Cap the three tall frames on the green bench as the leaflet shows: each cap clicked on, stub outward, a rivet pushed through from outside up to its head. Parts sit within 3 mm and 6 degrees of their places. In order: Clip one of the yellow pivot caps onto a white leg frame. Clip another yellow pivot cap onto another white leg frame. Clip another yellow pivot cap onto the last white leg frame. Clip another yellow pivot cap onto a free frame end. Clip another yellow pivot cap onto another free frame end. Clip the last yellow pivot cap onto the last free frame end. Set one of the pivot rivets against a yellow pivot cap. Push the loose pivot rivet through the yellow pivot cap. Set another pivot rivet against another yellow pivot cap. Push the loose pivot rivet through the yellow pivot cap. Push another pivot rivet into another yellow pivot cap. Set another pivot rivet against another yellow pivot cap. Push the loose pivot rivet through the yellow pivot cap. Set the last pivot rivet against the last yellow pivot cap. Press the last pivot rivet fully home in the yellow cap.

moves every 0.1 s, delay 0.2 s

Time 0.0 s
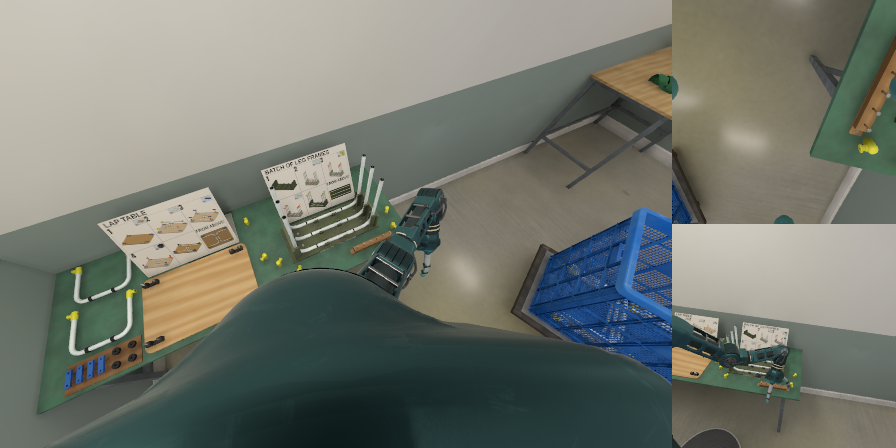C560 R570689331500600500480500598148t500416653i573542653m427542653e530622295

hold
Rt500506500i495497500m505497500
R500499500t500512500i490494500m510494500
Rt500511500i490494500m510494500
Rt500508500i491495500m509495500
Rt500506500i491495500m509495500
Rt500505500i491495500m509495500
Rt500506500i491495500m509495500
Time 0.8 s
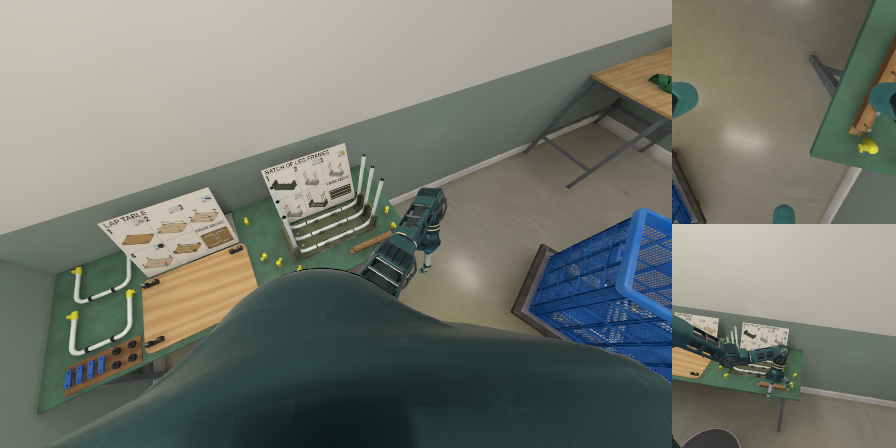C560 R570689331500600500480500598122t500430653i560535653m440535653e530622295

Rt500507500i491495500m509495500
Rt500508500i490494500m510494500
Rt500508500i490494500m510494500
R500503500t500508500i490494500m510494500
R500507500t500508500i490494500m510494500e501507501
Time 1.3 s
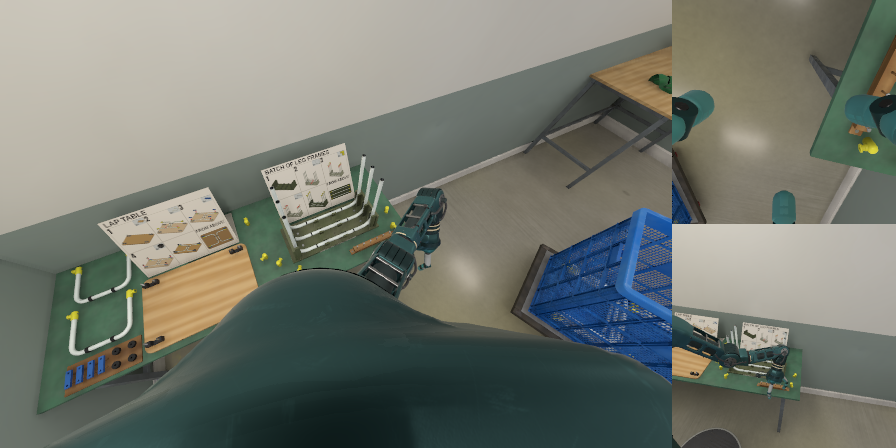C560 R570689331500600500480500598089t500442653i544525653m456525653e530622295

R500512500t500508500i489494500m511494500e500514500
R500517500t500510500i489494500m511494500e500520500
R500521501t500512500i495497500m505497500e500520501
R500526501t500512500i495497500m505497500e501521501
R500528500t500513500e501521501
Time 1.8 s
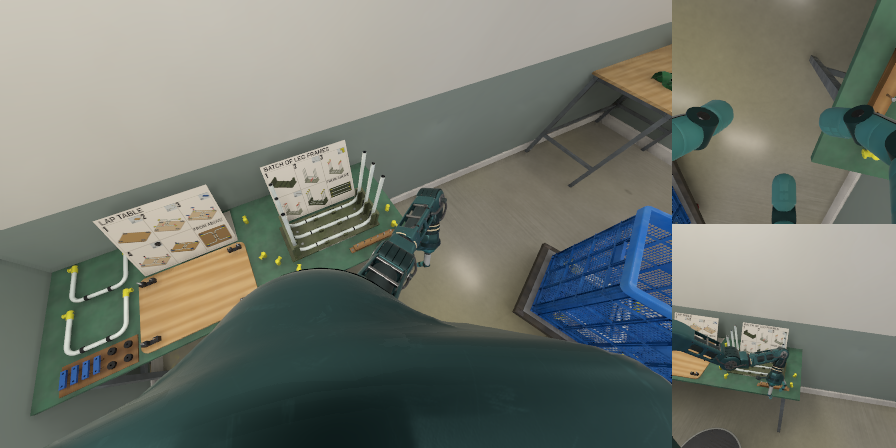C560 R571690331500600500480500598057t500457653i529517653m471517653e530621295

R500525500t500503499i493496498m507496498e500521500
R500521500t500509497i486492495m514492495e500521500
R500520500t500514495i480489491m520489491e500521500
R500520500t500503501i504502502m496502502e500522500
R500521500i511506504m489506504e500522500
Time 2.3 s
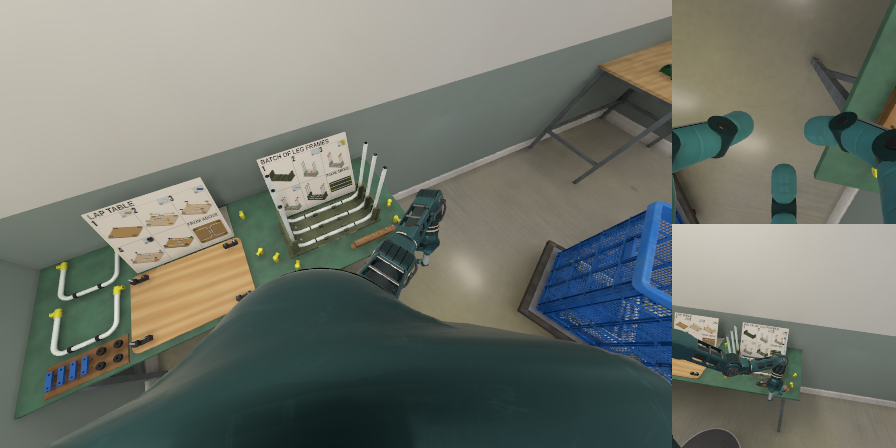C560 R571691331500600500480500598023t500474650i515509648m485509648e530621295

R500522500e500522500
R500522500e500522500
R500521500e500522500
R500522500e500522500
R500523500e500522500
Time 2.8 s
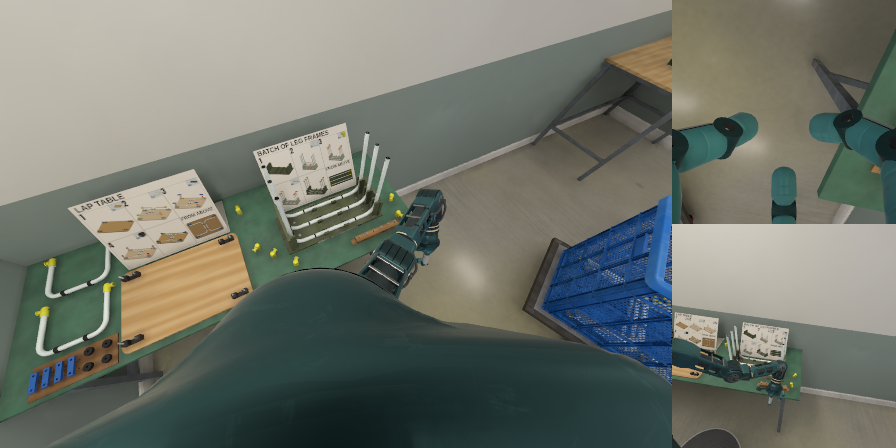C560 R571691331500600500480500598041t500471653i525515652m475515652e530621295

R500522500e500522500
R500520500e500522499
R500521500e500522500
R500522500e500522500
R500522500e500523500
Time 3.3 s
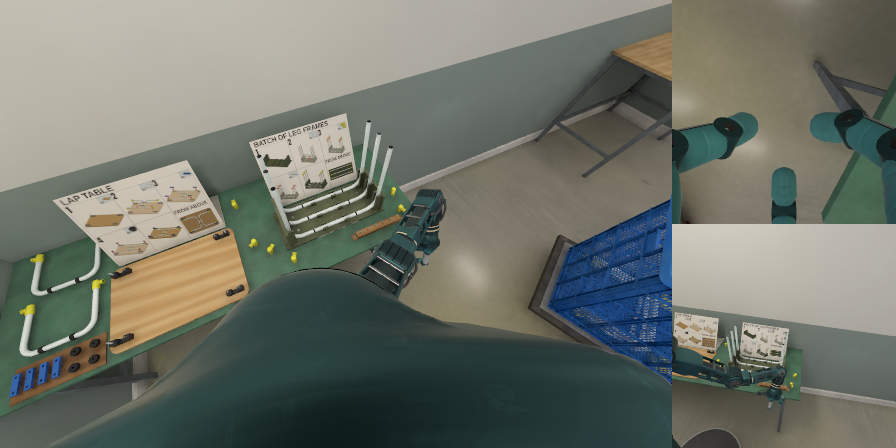C560 R571691331500600500480500598042t500471653i525515652m475515652e530621295

R500522500e500523499
R499523499e500523500
R499522500e500522500
R500519500e500522500
R500516500e499523499
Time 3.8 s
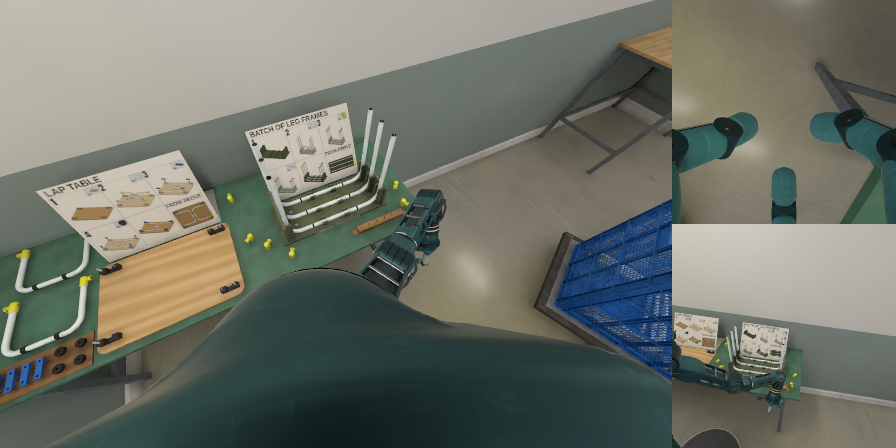C560 R571691331500600500480500598042t500471653i525515652m475515652e530620295

R500511500e499518499
R500506500e500509500
hold
hold
hold
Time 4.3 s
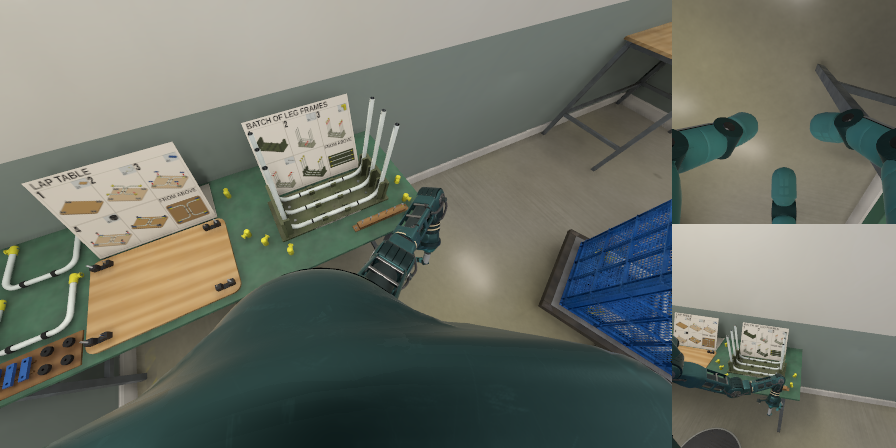C560 R571689331500600500480500598042t500471653i525515652m475515652e530621295

hold
R499500502500495498500
R498500503500490496500
R494499502499484494500
R488498500497480493500
R483495498496476492500
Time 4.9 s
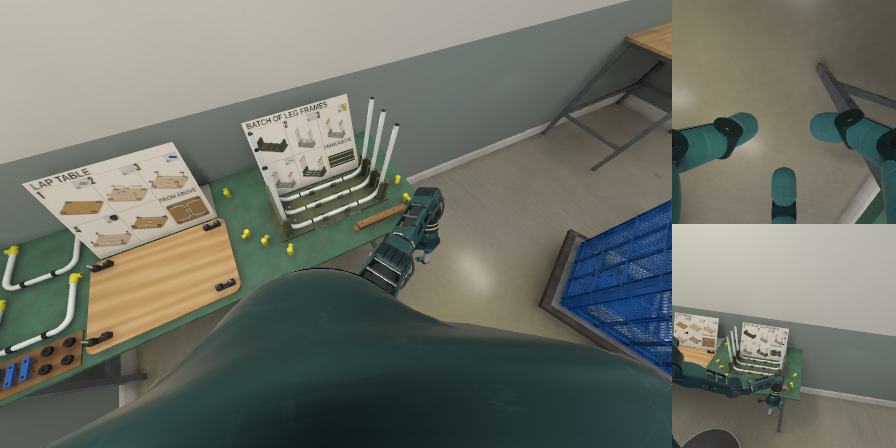C560 R570689332504600500470501596042t500471653i525515652m475515652e526624293

R478492496496474491500
R473488495495473490500
R468486493494474490500
R463483492494475490500
R460482492493476491500
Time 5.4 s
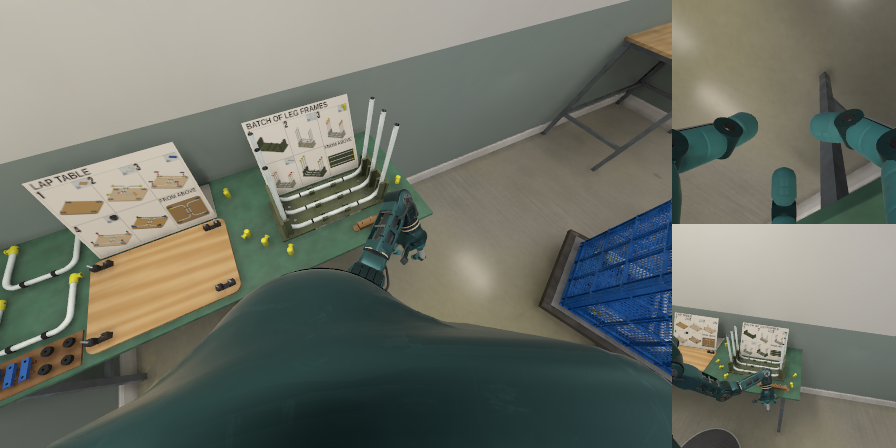C560 R560684330520598498433515572042t500471653i525515652m475515652e510636282

R456481492493476492500
R452480493494476493500
R450481494495476493500
R449482495495477495500
R447484496497477497500
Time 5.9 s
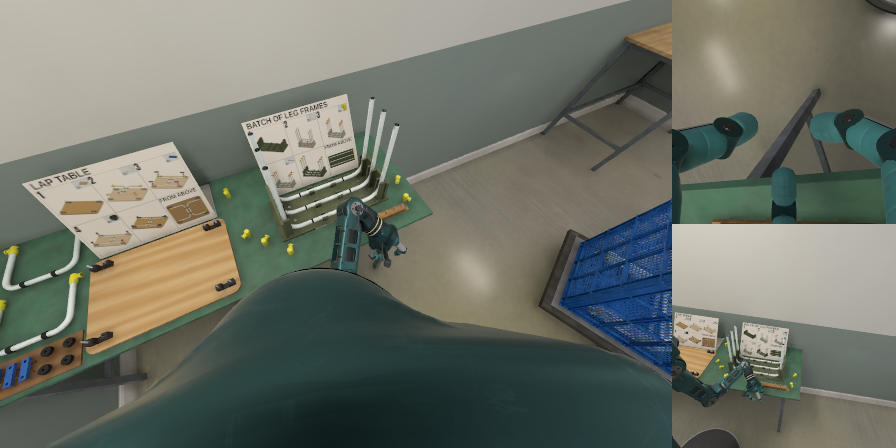C560 R538674326536593500413534535042t500471653i525515652m475515652e497642267

R446486498498476498500
R446488498499476500500
R446489499500476501500
R445491499500476503500
R444492499500477504500
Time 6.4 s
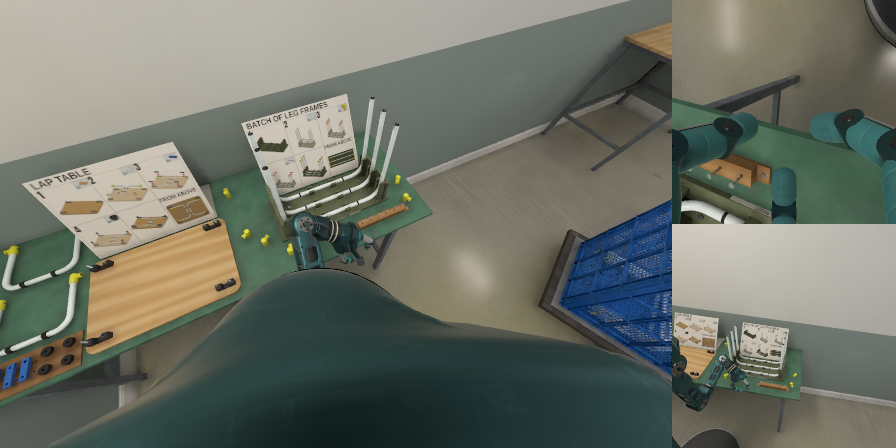C560 R510666325539591513408540494042t500471653i525515652m475515652e492644257

R443493499499477504500
R442494498499477504500
R442495498499477504500
R441495499499478504500
R440496500498479504500
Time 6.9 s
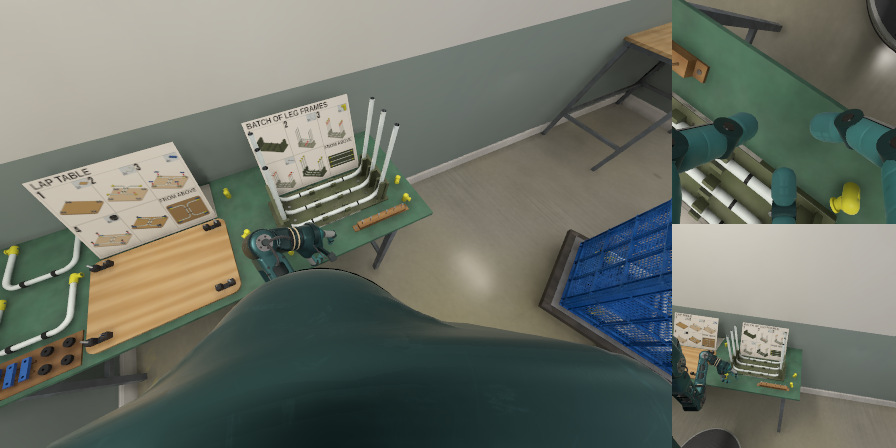C560 R481662324526593526417536457042t500471653i525515652m475515652e489643256

R438496502497481504500
R437498507496482503500
R437500512495483501500
R439502517493484500500
R441504523492485500500
